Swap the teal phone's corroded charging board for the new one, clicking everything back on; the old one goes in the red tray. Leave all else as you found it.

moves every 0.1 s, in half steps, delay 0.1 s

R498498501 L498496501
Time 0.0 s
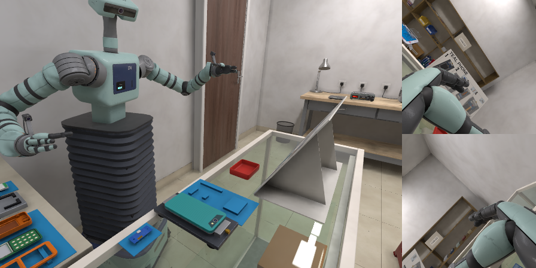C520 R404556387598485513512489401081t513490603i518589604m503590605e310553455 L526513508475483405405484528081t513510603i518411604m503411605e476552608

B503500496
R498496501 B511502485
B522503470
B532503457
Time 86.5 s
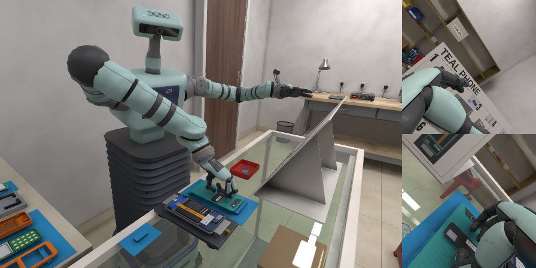C520 R513595379500600500580500440018t514518591i514561592m505536562e434508379 L589530455464483408409484539081t513510603i518411604m503411605e556554569

hold
R497498501
Rt500503500i500497500
Rt501505500i501495500
hold
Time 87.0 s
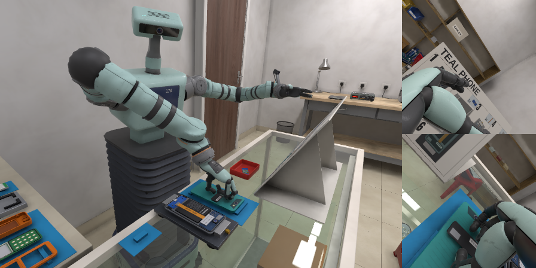C520 R513596379500600500580500440018t514518591i514561591m505536562e435509379 L589530455464483408409484539081t513510603i518411604m503411605e556554569

Ri501495500
Ri500495500
Rt500502499i500495500
Rt500498499i500499500
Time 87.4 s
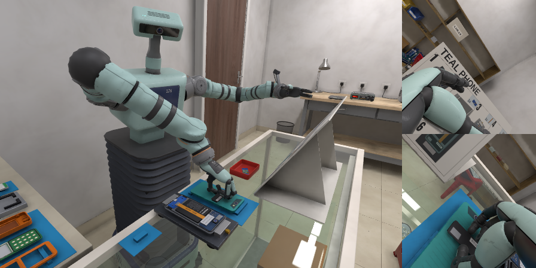C520 R513596379500600500580500440011t515522591i515555591m505536562e435509379 L589530455464483408409484539081t513510603i518411604m503411605e556554569

Rt499501499i500499499m500500498
Rt500501499m500500497
Rt500503499i500497499
Rt500502500m500500497
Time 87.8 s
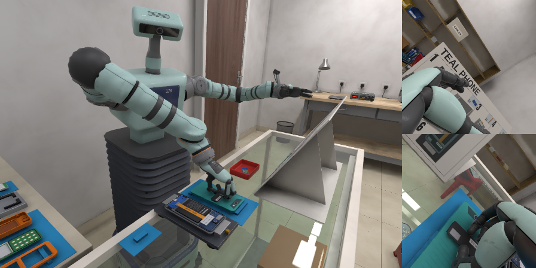C520 R513596379500600500580500440010t514522590i515554591m505536561e435509379 L589530455464483408409484539081t513510603i518411604m503411605e556554569

hold
Rm500500498
R496496499
R496486499
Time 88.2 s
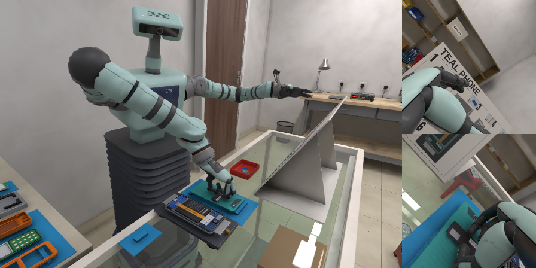C520 R513596379500600500580500440009t514523590i515553591m505536558e435509379 L589530455464483408409484539081t513510603i518411604m503411605e556554569

R490472498t500502499i500497499
R471460491
R451458483
R430474475
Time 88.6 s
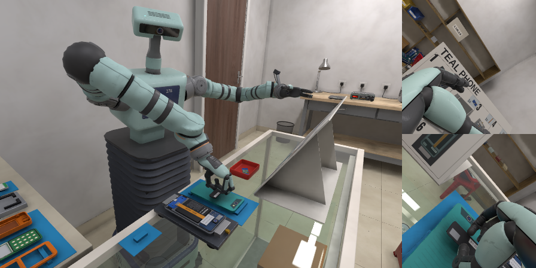C520 R511591378500600500580500440008t514524590i515552591m505536557e430506379 L589531455464483408409484539081t513510603i518411604m503411605e556554569

R418490468500502500500
R412496466
R417500470
R436506477
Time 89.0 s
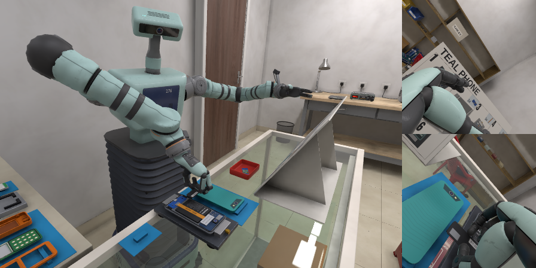C520 R494588372501600500580499440008t514524590i515553591m505536557e413504377 L589530455464483408409484539081t513510603i518411604m503411605e556554569

R456510485e458514497
R478506491e478516496
hold
hold
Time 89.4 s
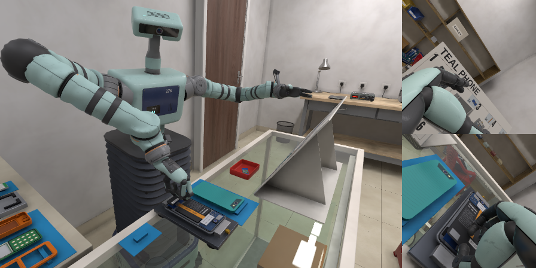C520 R484590368500600500580500440008t514524590i515553591m505536557e402506376 L589530455464483408409484539081t513510603i518411604m503411605e556554569

R497498501
R497498503499502502500
R497502501500500506500
R499506502501498509500
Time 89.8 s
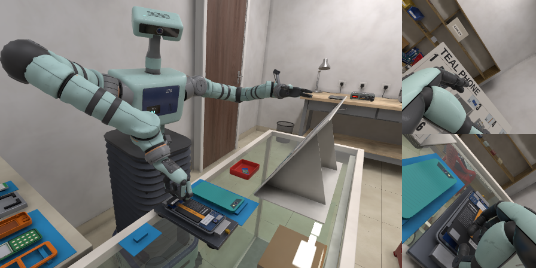C520 R484590368500600500579500439008t514524590i515553591m505536557e402506376 L589530455464483408409484539081t513510603i518411604m503411605e556554569

R499508502502500507500
R498508499
R497510501
R497510501
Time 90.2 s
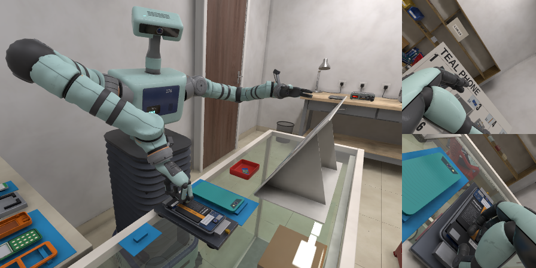C520 R484592368495600501579504439008t514524590i515553591m505536557e405506376 L589530455464483408409484539081t513510603i518411604m503411605e556554569

R497514501
R497518501
R497520501
R497520501
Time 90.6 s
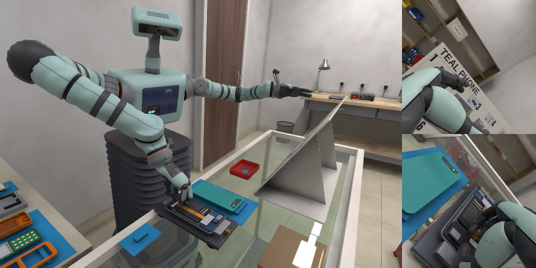C520 R484593368495600500579504439008t514524590i515553590m505536557e406507375 L589530455464483408409484539081t513510603i518411604m503411605e556554569

hold
hold
R497508501
R497496501
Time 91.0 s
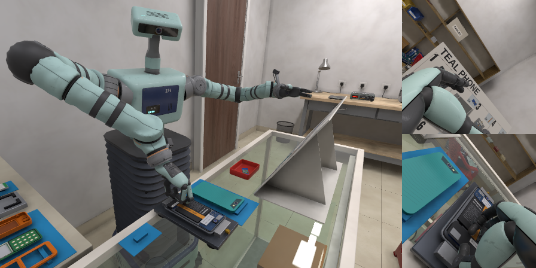C520 R484593368496600500579503439008t514524589i515553590m505536557e406507375 L589530455464483408409484539081t513510603i518411604m503411605e556555569

R497494501t500500501i500499501m500500501
R497496501t500498500i500503501m500500503
Rt500497500i499506501m500500505
Rt500496500i499507501
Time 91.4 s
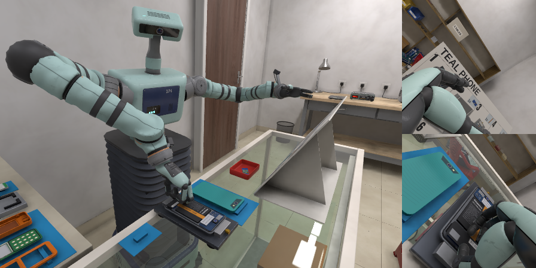C520 R484592368495600500579504439008t514524590i515552591m505536559e405506376 L589530455464483408409484539081t513510603i518411604m503411605e556554569

Ri499507501m500500502
Rt500495500i499508501m500500501
Rt500498500i499508501
Ri499504501
